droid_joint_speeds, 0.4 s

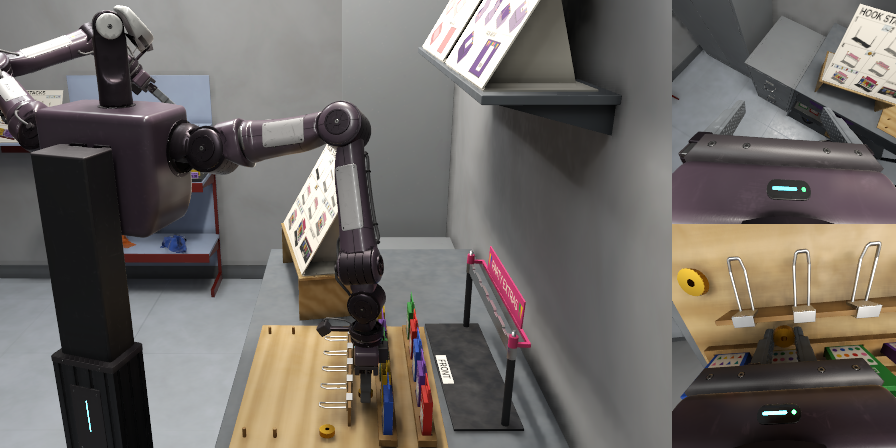R joints -18 107 -99 96 27 11 -15, -35 -608 38, 0 0 -100, 95 30 0, 29. L joints 143 58 -122 96 -53 31 97, 586 220 510, 48 -50 -72, -72 -69 0, 110. Torso joints 851. Base. Camera -1169 -931 827, 89 30 -33, 32 -95 0

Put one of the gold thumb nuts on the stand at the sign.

[-0.25, 0.66, 0.06, 0.52, 0.17, 0.14, -0.90, 0.79, 0.00, 0.00, 0.00, 0.00, 0.00, 0.00, 0.00, 0.00, 0.000, 0.000, 0.000, 0.000]
